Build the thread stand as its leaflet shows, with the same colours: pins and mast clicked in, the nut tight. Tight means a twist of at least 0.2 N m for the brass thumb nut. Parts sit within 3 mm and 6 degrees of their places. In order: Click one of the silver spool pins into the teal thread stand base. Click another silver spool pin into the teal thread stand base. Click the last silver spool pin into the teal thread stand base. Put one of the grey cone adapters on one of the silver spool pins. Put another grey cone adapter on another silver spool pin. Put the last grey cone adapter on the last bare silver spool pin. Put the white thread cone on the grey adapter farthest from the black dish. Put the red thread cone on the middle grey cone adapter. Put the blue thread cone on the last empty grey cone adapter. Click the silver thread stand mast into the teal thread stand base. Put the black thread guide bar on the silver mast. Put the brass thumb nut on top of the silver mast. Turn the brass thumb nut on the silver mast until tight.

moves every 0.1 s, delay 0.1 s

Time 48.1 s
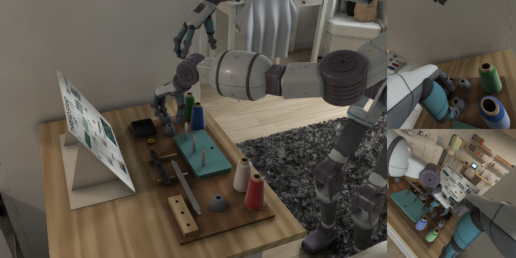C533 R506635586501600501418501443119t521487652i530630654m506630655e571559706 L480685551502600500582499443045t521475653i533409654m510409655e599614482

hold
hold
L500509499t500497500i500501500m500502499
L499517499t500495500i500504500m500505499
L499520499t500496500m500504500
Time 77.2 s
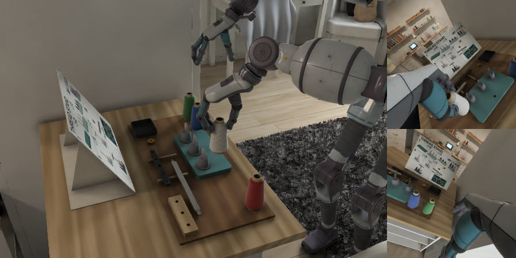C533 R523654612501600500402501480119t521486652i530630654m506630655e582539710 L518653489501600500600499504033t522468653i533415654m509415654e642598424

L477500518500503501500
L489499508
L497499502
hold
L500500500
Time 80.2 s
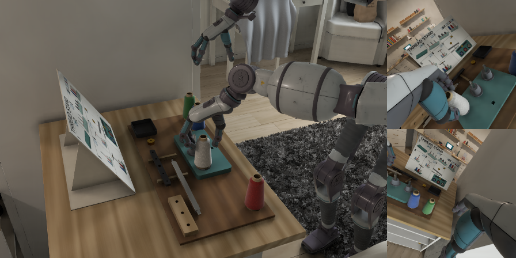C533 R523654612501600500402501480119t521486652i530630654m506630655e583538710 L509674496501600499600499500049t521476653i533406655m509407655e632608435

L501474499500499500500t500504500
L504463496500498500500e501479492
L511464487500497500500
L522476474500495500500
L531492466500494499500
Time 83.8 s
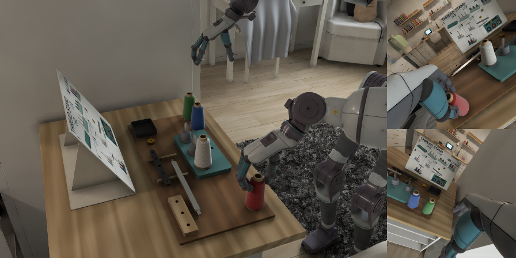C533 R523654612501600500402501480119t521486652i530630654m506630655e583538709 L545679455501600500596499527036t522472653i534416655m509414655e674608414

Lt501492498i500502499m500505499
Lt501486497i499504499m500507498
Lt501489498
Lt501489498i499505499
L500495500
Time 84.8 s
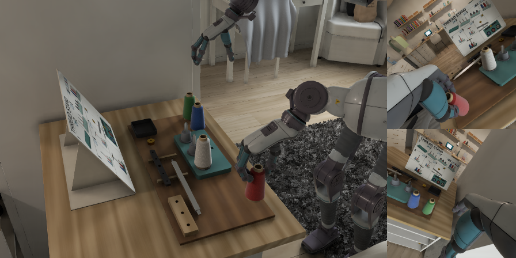C533 R523654611501600500402501480119t521486652i530630654m506630655e583538709 L544669456501600500597499526034t522470653i534417654m509415654e673604413

L489446516500505500500e484474499
L489447517500505499500e483476500
L486450520500505499500e478477503
L481455527500506500500e472480506
L476464534500506500500e465484511
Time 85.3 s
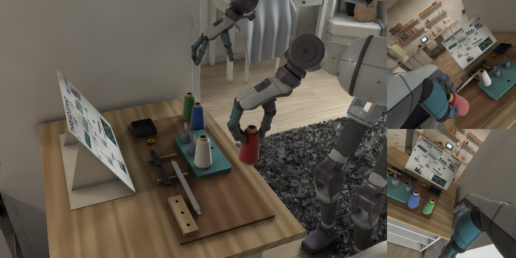C533 R523654612501600500402501480119t521486652i530630654m506630655e583538710 L538642464501600500599499517033t522469653i534417654m509415654e665591412

L472476540500506500500e459490516
L468486544500506500500e456494520
L467496547500505500500e455498523
L467500546500505500500e456500526
L468502546500505500500e458502528
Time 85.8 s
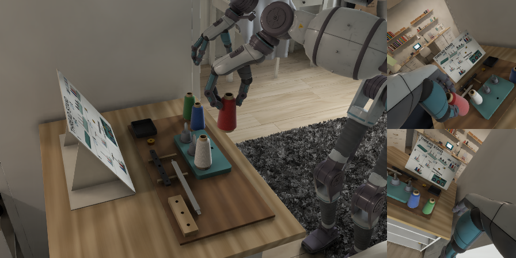C533 R523655612501600500402501480119t521486652i530630654m506630655e582539709 L523631486501600500600499506033t522469653i534417654m509415654e643586421

L469508545500505501500e462505528
L470519542500506501500e466511528
L474531536500506501500e473517526
L480541528500505501500e481522522
L486542519501504501500e489523516
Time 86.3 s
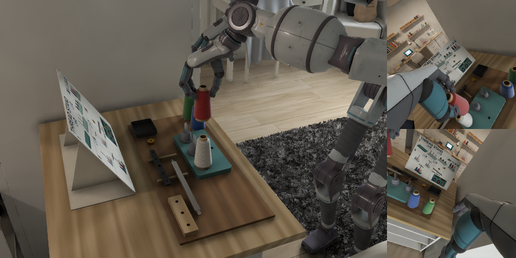C533 R523654612501600500402501480119t521486652i530630654m506630655e583538709 L507638508502600499600498496033t522469653i534417654m509415654e623589436

L492535512501504501500e495520510
L496522506
L499510502
hold
hold
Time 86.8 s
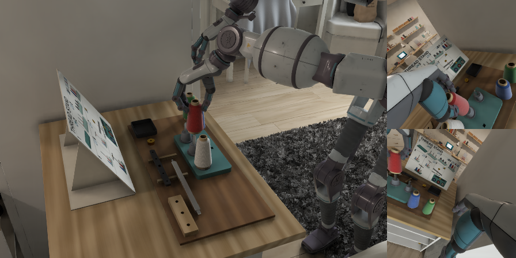C533 R523654611501600500402501480119t521486652i530630654m506630655e583538709 L502653515501600500600499491033t522469653i534417654m509415654e620597442

hold
L499510500
L497521500499500499500
L498531500
L498532500e500514505
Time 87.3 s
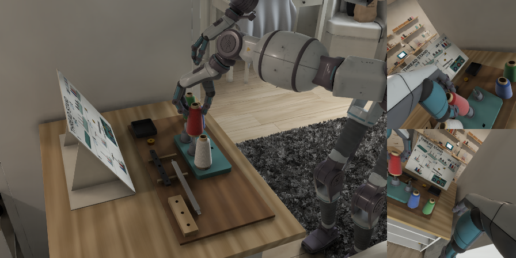C533 R523654612501600500402501480119t521486652i530630654m506630655e582538710 L502658515502600500600498491033t522469653i534417654m509415654e620600443

L500532500e501514504
L500526500500500500500e501512504
L500520500
L501515501
L500508500
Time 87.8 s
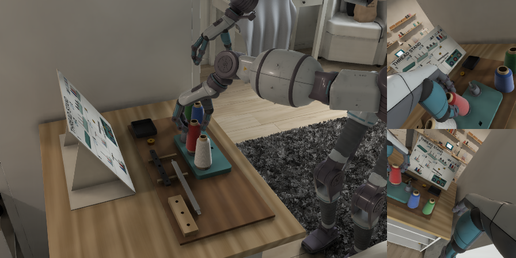C533 R523654612500600500402501480119t521486652i530630654m506630655e583538710 L502672515502600499600498491033t522469653i534417654m509415654e620607445

L500502500
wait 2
Lt500489498i499505499m500507498
Lt500496499i500502499m500502499
Lt500501500i500499500m500499500
hold
Lt500501500i500499500m500499500
Li500499500m500499500
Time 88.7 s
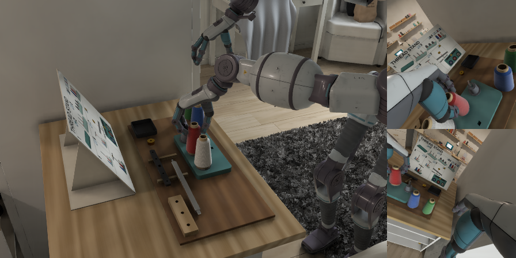C533 R523654612501600500402501480119t521486652i530630654m506630655e583538710 L502674515502600499600498491036t522471653i534415654m509414654e620608446

Lt500503500i500497500m500497500
Lt500505500i500493500m500494500
hold
Lt500502500m500498500
L500498500t500501500m500499500
L500491500t500504500i500496500m500496500
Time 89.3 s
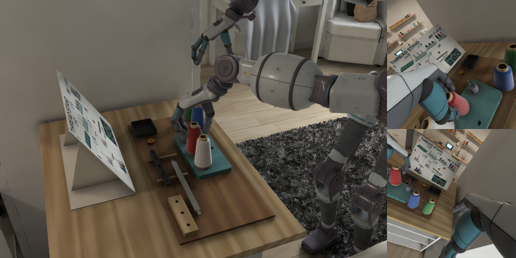C533 R523654612501600500402501480119t521486652i530630654m506630655e583538710 L502674515502600499600498491047t521476653i534408654m509408654e620608446

L500483502
L501477511500502500500
L503478523500504500500e491488504
L504487538500505500500e487493511
L505497547500506500500i500499500e485500517
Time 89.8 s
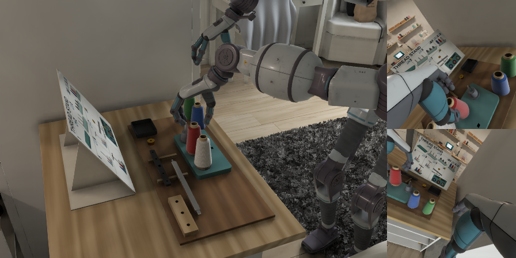C533 R523654611501600500402501480119t521486652i530630654m506630655e583538709 L502666519502600499599498488055t521480653i534405654m509404655e619604446

L505503552501507500500e484504520
L505503551501508500500
L506503550500508500500
L505501547500507501500
L504502538501505501500
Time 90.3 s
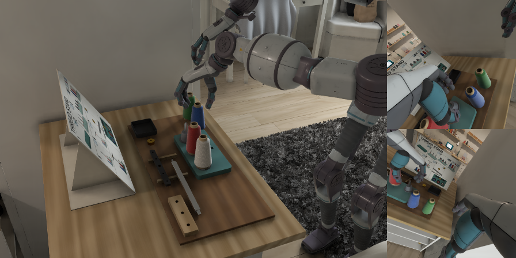C533 R523654612501600500402501480119t521486652i530630654m506630655e583538709 L505666545501600499597498475056t521480653i534404654m509404655e610605456

L503502526501503500500
L502501513500502500500
hold
hold
L499507499t500499500i500501500m500502500e501501500
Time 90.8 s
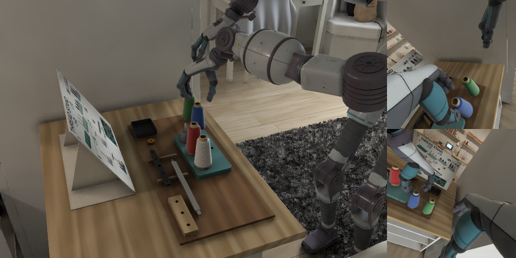C533 R523654612501600500402501480119t521486652i530630654m506630655e583538709 L506667557501600499595499470056t521480653i534404654m509404655e607607462

L498515499t500495500i500504500m500505500e501504501
L499521499
L500523500t500499500i500500501m501500500
L500521500t500495499i500502500m500502499
L500518500t500499500i500502500m500501500
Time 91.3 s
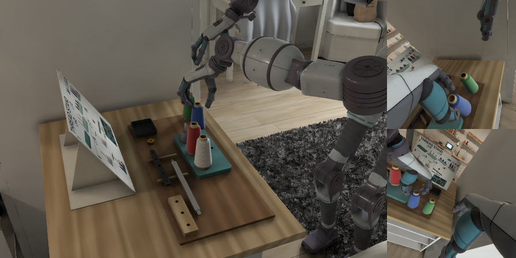C533 R523654612501600500402501480119t521486652i530630654m506630655e583538709 L506674557501600499595499470048t521476653i534407654m509408654e607611463

L500510500t500496500i500503500m500503500
Lt500501501i500501500m500500501
L500500500m500499500
Lt500500501i500502500m500502500
Lt500496500i500505500m500505500
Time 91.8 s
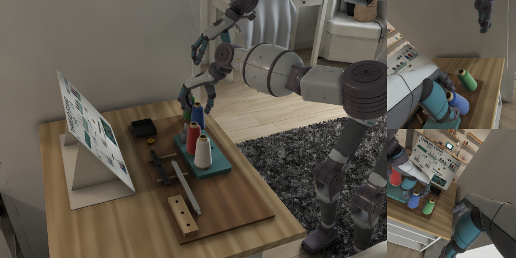C533 R523654612501600500402501480119t521486652i530630654m506630655e583538709 L506679557501600499595499470045t521475653i534409654m509409655e608613464

Lt500494500
Lt500494500i500505500m500505500
Lt500495500i500501500m500505500
Lt500497499i500501500m500502499
Lt501491497i499504499m500504498
Lt501486496i499507498m500506497
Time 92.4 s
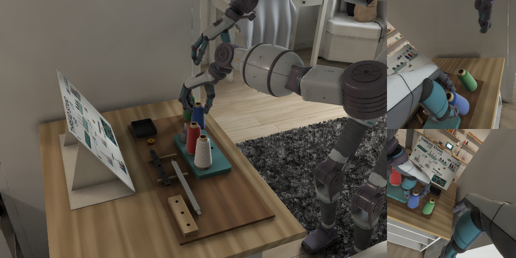C533 R523654612501600500402501480119t521486652i530630654m506630655e583538709 L506679557501600499595499470035t521470654i534414655m509415655e608613464

Lt501489498i499506499m500505499
Lm500506498
Lt500489498i499506499
hold
Lt501488497
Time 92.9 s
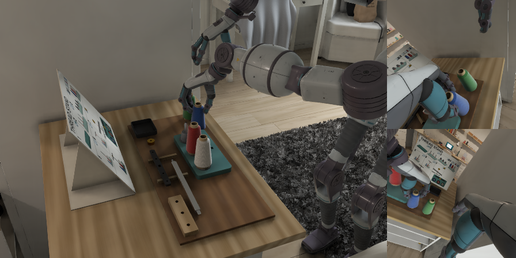C533 R523654612501600500402501480119t521486652i530630654m506630655e583538709 L506679557501600499595499470033t521469653i534415655m509415654e608613464

L500498500t501487497
L500490500i499507498
L500480499m500507498e498487496
L498468495500499500500t501487497e497480493
L495459490500497500500t501486497e497477491
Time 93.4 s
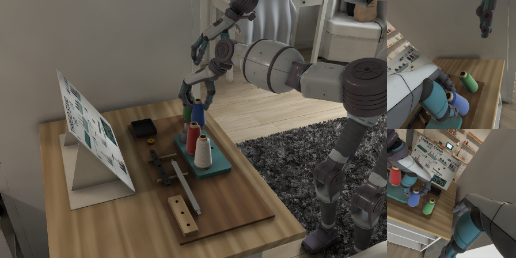C533 R523654612501600500402501480119t521486652i530630654m506630655e583538709 L506674557501600499595499470033t521468653i534415654m509415654e608611463

L492455482500495500500t501484496i499508498m499508497e498476489
L488456473500495500500e500475488
L483469462500495500500e504480486
L481484457500495500500m500507498
L483495461500496499500
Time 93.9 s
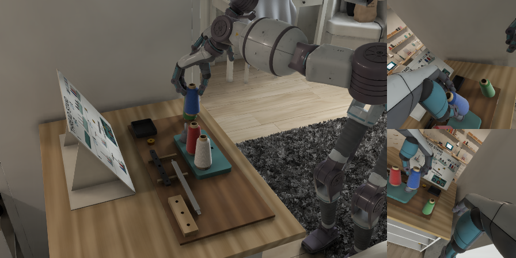C533 R523654612500600500402501480119t521486652i530630654m506630655e583538710 L500654543500600500598500478033t521468653i534415654m508415654e608599457

L487497471500497500500
L493500486
L498500496
hold
hold
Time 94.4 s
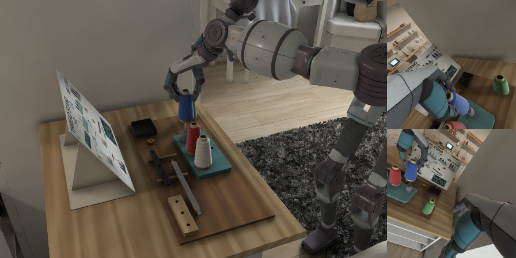C533 R523654612501600500402501480119t521486652i530630654m506630655e583538710 L495653533501600500598499482033t521468653i534415654m509415654e610598454

L499510500
L499521500500500499500
L499531500e501513504
L499532501e501514504
L500531501e502515504
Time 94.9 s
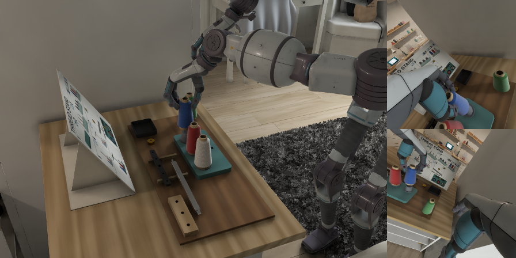C533 R523654612501600500402501480119t521486652i530630654m506630655e583538709 L495662533501600500598499482033t521468653i534415654m509415654e610602455

L500527500e503514504
L500518500e502510503
L501515501e502508502
L500508500
hold
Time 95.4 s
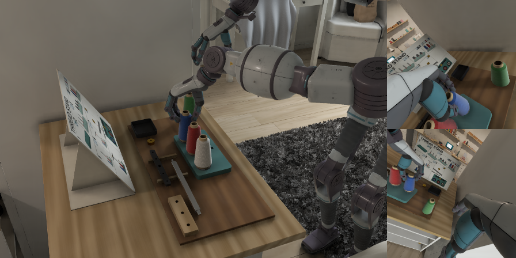C533 R523654612501600500402501480119t521486652i530630654m506630655e583538709 L495674533501600500598498482033t521468653i534415654m509415654e610608457

L500501500
hold
Lt501489498i499506499m500506498
Lt500496500i500502500m500502500
Lt500501500i500499500m500499500
hold
Li500499500m500499500
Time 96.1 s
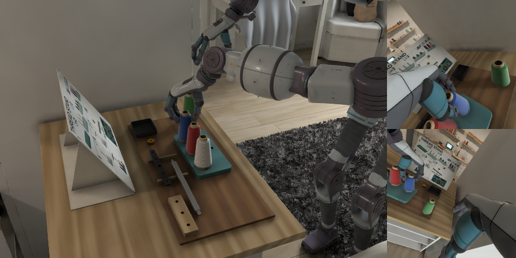C533 R523654612501600500402501480119t521486652i530630654m506630655e583538710 L495674533501600500598499482036t521470653i534414654m509414655e611608458

Lt500501500i500499500m500499500
Lt500503500i500497500m500497500
Lt500506500i500494500m500494500
Lm500494500
L500500500i500498500m500497500
L500498500
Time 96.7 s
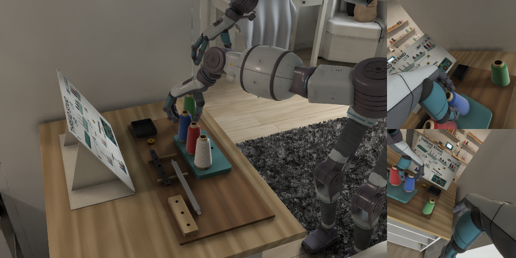C533 R523654612501600500402501480119t521486652i530630654m506630655e583538710 L495674533501600500598499482048t521475653i534407654m509407654e611609458

L500490500t501504500i500497500m500497500
L499479500t501498500i500501500m500502500
L495466500500499500500t500495500i500505500m500505500
L488460501500498500500t500495500i500505500e490477503
L471470502500497500500t500496500i500505500m501505500e482479517
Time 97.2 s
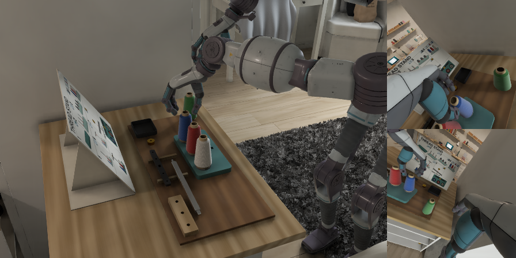C533 R523654611501600500402501480119t521486652i530630654m506630655e583538710 L493664533501600500598499483043t521473653i534410655m509410655e610605457

L456488502500495500500t500501500i500501500m501500500e476488532
L451508503500495500500t501493499i499503499m500503499e474499542
L453520503500495500500t500500501i500501500m500502500e477504544
L465535502500495501500t500501500i500499500m499500500e484513540
L477545501499495502500t500489498i500506500m500506499e491520533
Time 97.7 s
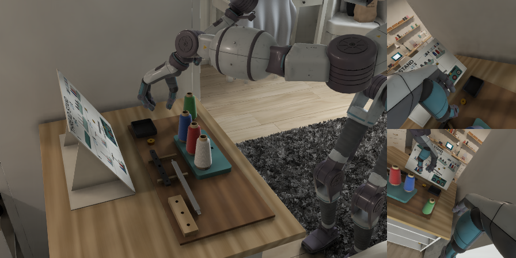C533 R523655612501600500402501480119t521486652i530630654m506630655e582539710 L472664534503600501600497490036t522470653i534414654m509414654e598600474

L484551500499495502500t500499500i500500501m500501500e495523529
L487550500499495502500t500497500i500501500m500502500e496522529
L490541500499496502500t500505501m500498501
L493528501
L497517500499499501500
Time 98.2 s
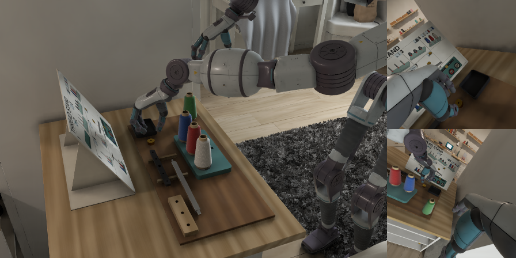C533 R523654612500600500402501480119t521486652i530630654m506630655e583538709 L464687534501600500600499498032t522468653i534415654m509416654e595610490

Lt500501500
hold
hold
hold
hold
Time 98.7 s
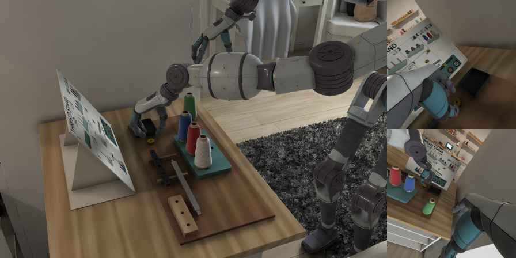C533 R523654612500600500402501480119t521486652i530630654m506630655e583538710 L464689534501600499600499499033t522469653i534415654m509415655e594612493

L500509500t500499500i500501500m500502500
L500517501t500495500i500504500m500505500
L500521501m500504500
L499518501t500499500i500499500m500501500
L500512501t500496499i500501500m500503499
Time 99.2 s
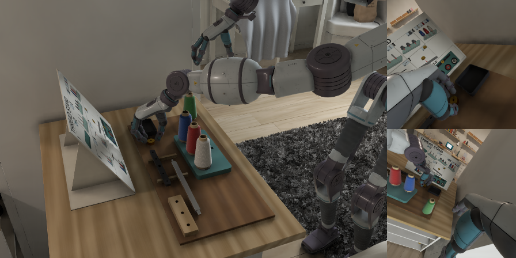C533 R523654612501600500402501480119t521486652i530630654m506630655e583538709 L464696534501600499600499499025t522465653i534419654m509419655e595614496

Lt500501500i500499500m500501500
Lt501496499i500502499m500502499
L500502499t501492498i499504499m500503498
Lt501490498i499505499m500505498
hold
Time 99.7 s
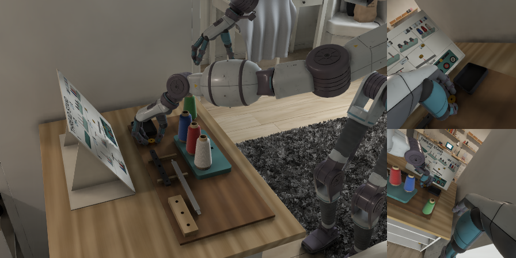C533 R523654612501600500402501480119t521486652i530630654m506630655e583538709 L464698535501600499600499499021t522462652i533421653m509422653e595616498

hold
Lt501492498i500502500
Lm500504499
hold
Lt500491498i500503499
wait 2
Li500502500
Ri502500500m501500500
Ri503500500m502500500 Lm500504499
Ri503500500m503500500
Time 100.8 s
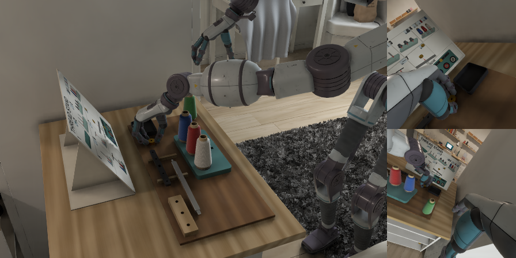C533 R523654612500600500402501480119t521486652i531629654m506630655e583538709 L464698535501600499600499499018t522461652i533423654m509423653e595616498

Lt501490498m499505499
hold
Li499503500
Li499503499
R499500499t500501500i500496501m500498500 L499500499t501489497i499504499m500505498
R497500492t500505501i500492501m500495500 L499493499
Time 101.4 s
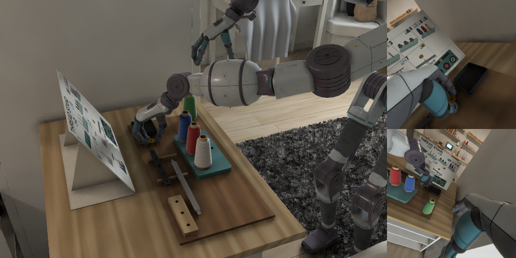C533 R523654612500600500402501480119t521486652i533629654m509630655e583538710 L464698535501600499600499499017t522461653i533423654m508424654e595616497

R494500483500499500500t500508501i500490500m500492500 L500482499i500504499
R491500473t500509501i500490500m500490500 L503468496501499500500e501484476
R490500465500499501500t500510500i500491500m500489500 L508460493501498500500e503480468
R489499460501499501500t500510500i500490500m500489500 L511454489500498500500e505479464
R487499458501499501500t500510500i500490500m500490500 L514450489500498499500e506478465
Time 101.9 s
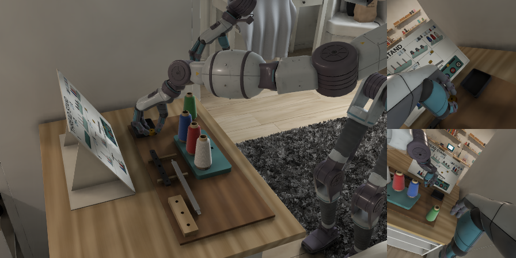C533 R519654599500600500402500479094t522500653i533613655m509616654e575552709 L466684533500600500600500501016t522460653i534423654m508424654e595610488

R486500457501499501500t500510500i501490500m500490500 L516448486501497499500e508477464
R486500456500498502500t500511500i501490500m500490500 L518450484501497499500e510477464
R487500456t500511500i500489500m500489500 L525457478500497499500e515481461
R487499456501499502500t500511500i500489500m500489500 L531465473500497499500e520485457
R487498455t500510500i500489500m500489500e477558457 L537477467e526491454
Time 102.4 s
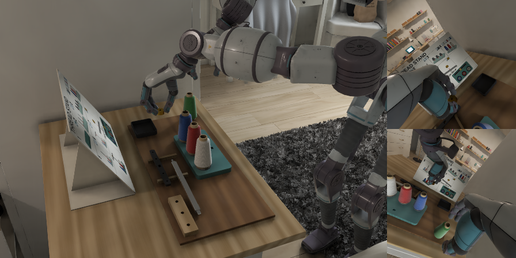C533 R512654576499600500403499477061t522516653i534596655m509599655e562591698 L476659524500600499600501506016t522460653i534423654m508424654e601599468

R487500455501499501500t500509500i500489500m500489500 L541488464501498498500e531497454
R487500456501498502500t500509500i500489500m500489500 L542496462501497498500e534500456
R487500456501498502500t500509500i500495500m500490500 L542499462500497499500e536500458
R487499457t500510500i500496500m500495500 L542500463500497499500e538501460
R487499457501499501500t500499500m500499500 L542500463e539500463
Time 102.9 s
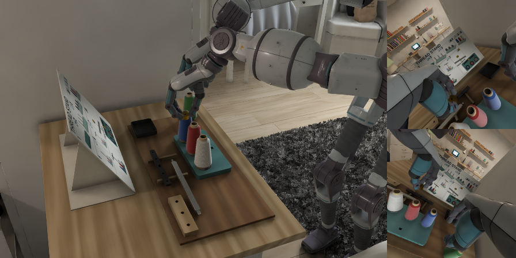C533 R505654553497600502403498474030t522531653i534581655m509582655e551616674 L497654505499600499599501511016t522460653i534423654m508424654e617597444

R487500457501498502500t500507498i499494498m500495498 L543501462501498498500t500490498e541500465
R486499456t500501500i500499500m500498500 L543500462501497499500e542499467
R487500456t500501500m501500500 L543501462500497499500e543499469
R487500457500499501500t501510498i499496499m500496499 L542501463500498499500e544499472
R487500457500498502500t500500501i500501500m500500501 L542500462500498499500e546497474
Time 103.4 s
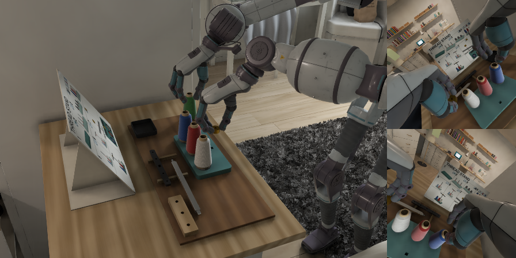C533 R498654530496600503404497472023t522535653i534578655m509579654e543627649 L520654485499600499599501515016t522460653i534423654m508424654e640597426

R487503457501498502500t500501500i500501500m500499500 L542500462500497499500e547496475
R488509459t499497501i501503501m500502501 L543501463501497499500e548496478
R488516461500499502500 L542501463501498499500e549496480
R489523466500498502500i500501500 L541500463500498499500e549494482
R491532471500498502500 L540501465500497498500e547495485
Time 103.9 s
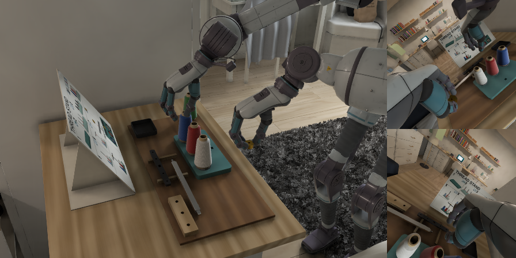C533 R491659508494600504405496469021t521537653i534579655m509579655e539630626 L542654466499600500598501520016t522460653i534423654m508424654e665596413

R492536477 L532500472e539495490
R493538480500499502500 L522499481e528495494
R494540485500498502500 L511500490500499500500e514497497
R495539488
R496532491 L499500500500500499500
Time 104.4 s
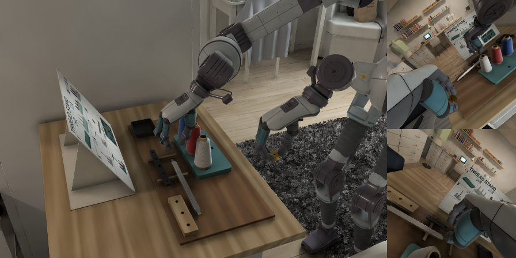C533 R487678497492600506406495466022t521537653i534579654m509579655e542636615 L554654455500600500597500523016t522460653i534423654m508424654e683594408

R497522494
R499512497
R500505499500499501500
hold
hold
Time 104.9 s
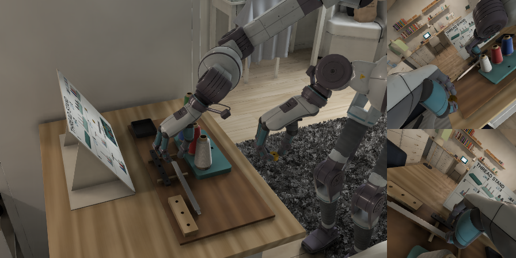C533 R486686494491599505406494466022t521537653i534579654m509579655e544640612 L554654455501600500597499522016t522460653i534423654m508424654e683593408

hold
R500506501
R500513502
R501519503
R501520503499500500500t500502500i500499500m500498500
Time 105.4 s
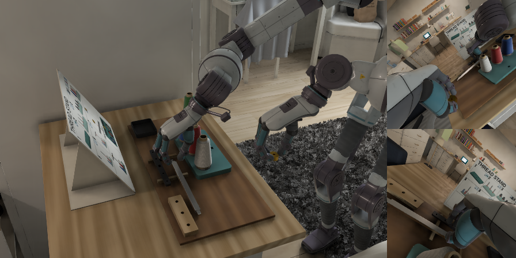C533 R486689495491599505406493465022t521537653i534579654m509579655e545641613 L554654455501600500597499522016t522460653i534423654m508424654e683593408

R501518502t500503500
R501513502t501509498i500496499m500496498e501502503
R501507501t500501500i500501500m500499500
Rt500498500i500500501m500501500
Ri500500501m500501501
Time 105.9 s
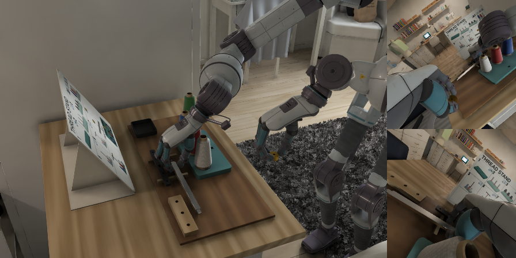C533 R487696496491599504406493465016t522541653i534578654m509577654e546643614 L554654455501600500597499522016t522460653i534423654m508424654e683594408

Rt500500501i500499500m500499500
Rt500503500i500496499m500495500
Rt500505500i500494500m500495500
Rt500505500m500499500
Rt500501500i500501500m500499500
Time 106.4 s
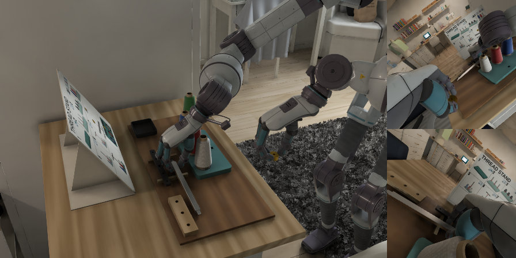C533 R487696496491600504406493465013t522540654i534574655m509574655e546643614 L554654455501600500597499522016t522460653i534423654m508424654e683594408

Rt501513496i499496498m499493497 Lt499490497i499505499m501505499
Rt502525490i498489495m499487494
Rt504533486i497484494m499483492
hold
R500498500m498483492
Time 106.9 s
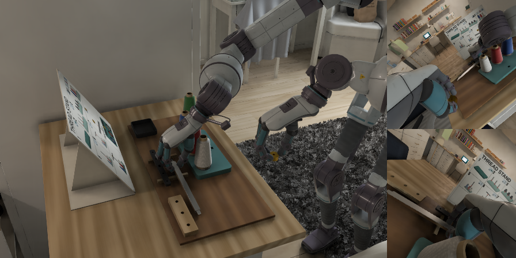C533 R487696496491600504406493465010t522543653i533573654m510574655e546643614 L554654455501600500597499522016t521460653i534424654m510423655e683594408

R500490500
R500479500500499501500i498484494
R501467500501497503500
R502458500503496505500
R502449500504494507500e487480503
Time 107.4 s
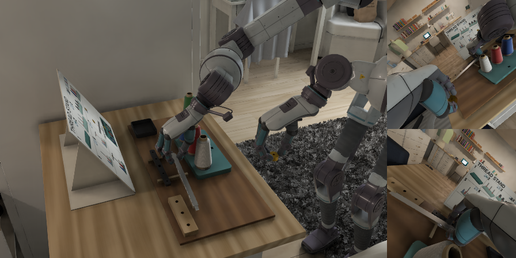C533 R487686496488599505408491463010t522543653i534574654m508573654e545641615 L554654455501600500597499522016t521460653i534424654m510423655e683594408

R503445500504493508500e485477504
R503443500504492509500e486476504
R503445500504492509500e487477503 Lt501490497m499506497
R502444501504492509500e487476502
R503446501505492509500e488477502
